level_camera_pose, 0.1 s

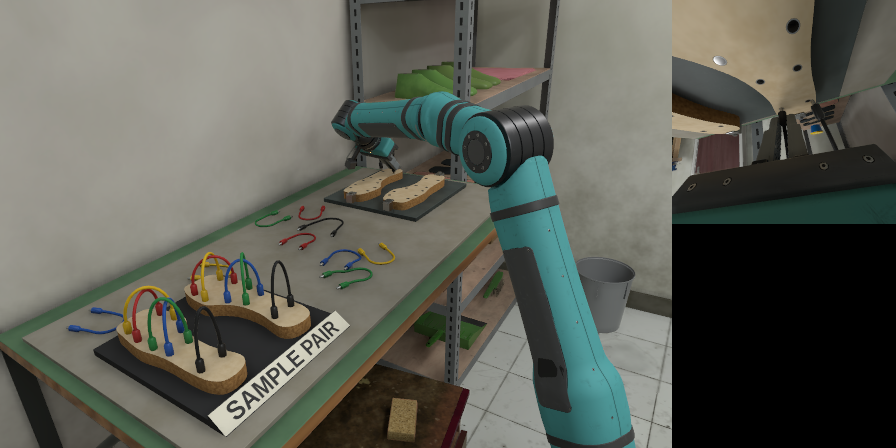R 139 422 1394, 52 71 48, -68 0 74, 10. Camera 490, -2 39 92, 100 6 0
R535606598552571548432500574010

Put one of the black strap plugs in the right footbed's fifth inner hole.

R536607599549575545432500573001
